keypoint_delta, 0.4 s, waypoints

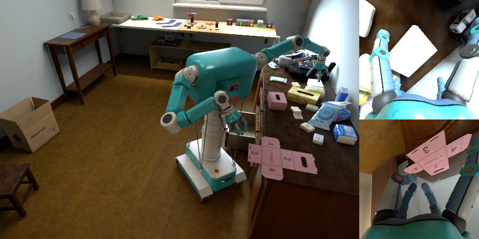R 326 773 981, 54 79 -27, 83 -56 2, 17, tips 0 -15 123, 96 0 108, 0 16 123, -17 0 123. L 1116 818 1777, 19 97 18, 21 -22 95, 126, tips 0 98 105, 75 0 122, 0 -78 120, -76 0 122. Base. Camera 924, 0 58 82, 100 0 0

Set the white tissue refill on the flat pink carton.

R500500500504498500497503500t500501500i502500498m500499500r500500500 L501536482503507491496496491t500500500i500500500m500500500r500500501 B500500500
